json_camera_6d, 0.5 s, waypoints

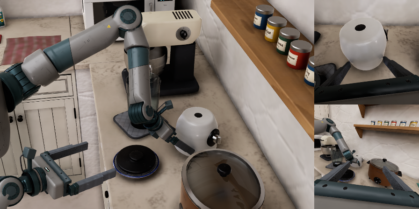R -166 152 1194, 76 -21 62, 64 46 -62, 128. L 93 139 1673, 58 43 70, 47 52 -71, 128. Camera 1129, 2 -82 -58
{"right": {"position": [-0.166, 0.152, 1.194], "rotation": [0.154, -0.862, -0.483, 0.637, 0.460, -0.619], "gripper": 0.128}, "left": {"position": [0.093, 0.139, 1.673], "rotation": [0.666, -0.740, -0.098, 0.472, 0.520, -0.712], "gripper": 0.128}}

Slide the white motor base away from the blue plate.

{"right": {"position": [-0.165, 0.151, 1.195], "rotation": [0.155, -0.863, -0.481, 0.636, 0.460, -0.619], "gripper": 0.128}, "left": {"position": [0.117, 0.115, 1.709], "rotation": [0.629, -0.775, -0.067, 0.542, 0.498, -0.677], "gripper": 0.127}}
